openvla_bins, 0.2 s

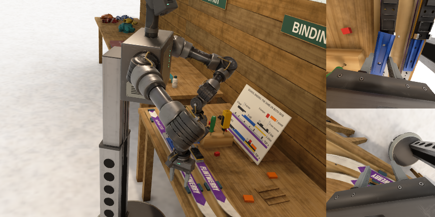R 69 317 1380, -8 90 44, -88 -27 39, 58. L 177 152 1786, -7 90 44, -99 -3 -11, 39. Base. Camera 1836, 8 -90 -44

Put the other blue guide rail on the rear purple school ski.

128 128 128 128 128 128 134 115 141 141 131 106 117 72 128 128 128
